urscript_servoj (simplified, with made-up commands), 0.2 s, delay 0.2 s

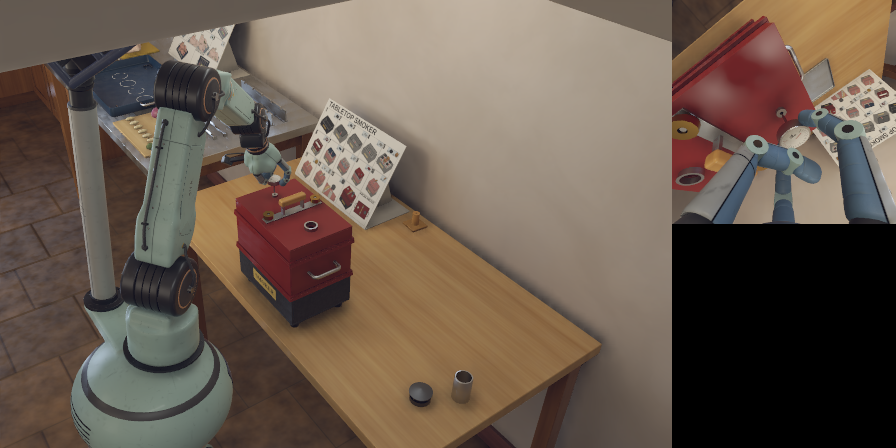R joints -38 16 111 -14 28 21, 435 315 330, 34 18 -92, 82 42 38, 40, tips 0 28 103, 25 13 148, -25 13 147. Torso joints 311. Base. Camera -354 -1032 1301, 49 65 -58, 81 -59 2
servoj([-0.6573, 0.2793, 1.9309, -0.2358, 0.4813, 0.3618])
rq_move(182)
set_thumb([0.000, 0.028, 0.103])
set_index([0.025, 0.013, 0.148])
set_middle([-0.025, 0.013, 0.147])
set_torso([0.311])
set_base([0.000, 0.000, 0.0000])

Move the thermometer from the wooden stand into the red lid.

servoj([-0.6570, 0.2843, 1.9335, -0.2398, 0.4731, 0.3653])
rq_move(209)
set_thumb([0.000, 0.028, 0.102])
set_index([0.013, 0.010, 0.144])
set_middle([-0.012, 0.011, 0.143])
